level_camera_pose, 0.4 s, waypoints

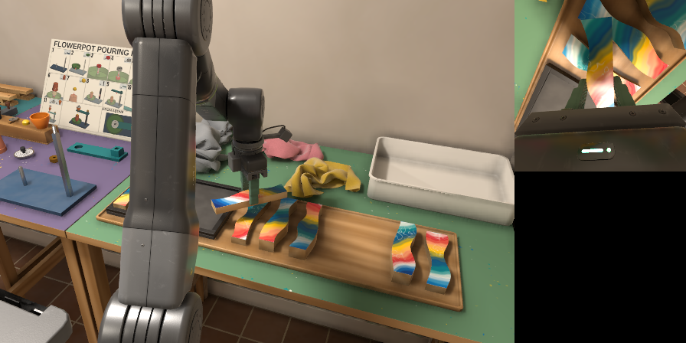R -5 573 859, 4 100 1, 37 0 -93, 43. Base. Camera 655, 1 51 86, 100 -2 0
R499643465504600501537500407043 B500500500

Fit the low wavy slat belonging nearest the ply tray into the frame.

R485645470502600504583500444033
